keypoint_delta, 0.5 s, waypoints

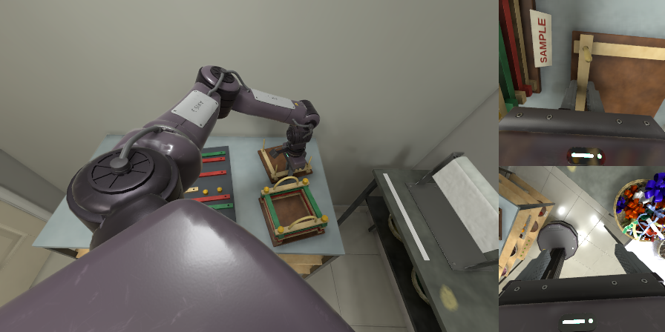R 469 280 -130, 0 100 0, 64 0 -77, 110. L 163 660 488, 0 100 0, -28 0 96, 16. Base. Head 50 52. Camera 694, 0 79 61, 100 0 0

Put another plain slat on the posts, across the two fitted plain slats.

R500500500 L500501500495501514504501486 B500500500 E499500
